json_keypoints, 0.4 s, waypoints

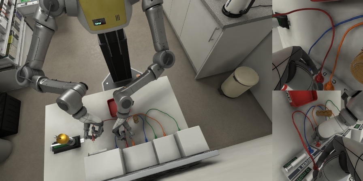R 701 -211 1063, 73 -30 -62, 2 91 -42, 1, tips 18 38 122, 19 61 124, 7 48 69, -11 46 61. L 730 -53 953, 81 29 -51, -1 88 48, 11, tips 17 -31 122, 18 -71 124, 7 -47 76, -11 -44 68. Base. Camera 870 0 1811, -44 7 -90, 25 97 -5
{"right": {"points": [613.8, -174.6, 1136.7, 700.7, -220.4, 1067.1, 701.2, -201.4, 1058.3], "thumb": [17.6, 37.6, 121.8], "index": [18.9, 61.3, 124.1], "middle": [7.2, 48.4, 68.7], "ring": [-10.8, 46.0, 60.9]}, "left": {"points": [632.8, -86.9, 1014.0, 730.0, -38.9, 960.2, 730.1, -66.4, 945.1], "thumb": [16.5, -31.2, 122.2], "index": [17.7, -71.0, 123.6], "middle": [6.8, -46.6, 76.4], "ring": [-10.8, -43.9, 67.6]}, "base": [0.0, 0.0, 0.000]}

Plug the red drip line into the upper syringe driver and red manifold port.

{"right": {"points": [626.9, -142.9, 1122.3, 713.8, -188.4, 1052.4, 714.3, -170.2, 1044.0], "thumb": [18.6, 42.8, 120.6], "index": [19.8, 55.6, 121.5], "middle": [7.2, 48.7, 68.7], "ring": [-10.8, 46.6, 60.3]}, "left": {"points": [608.2, -15.4, 1065.7, 704.0, 32.4, 1009.7, 704.0, 6.8, 995.5], "thumb": [16.6, -32.9, 122.4], "index": [18.1, -69.5, 124.2], "middle": [6.8, -46.8, 80.0], "ring": [-10.8, -43.3, 71.3]}, "base": [0.0, -0.1, 0.000]}
